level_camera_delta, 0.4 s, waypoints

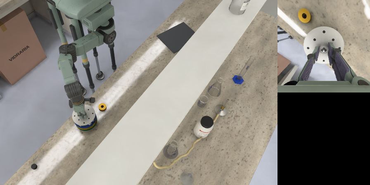R -288 1202 588, 0 100 0, 16 0 -99, 26. Base. Camera 2219, 2 86 52, 100 -2 0

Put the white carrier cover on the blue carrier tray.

R500522500500500500521 B500500500
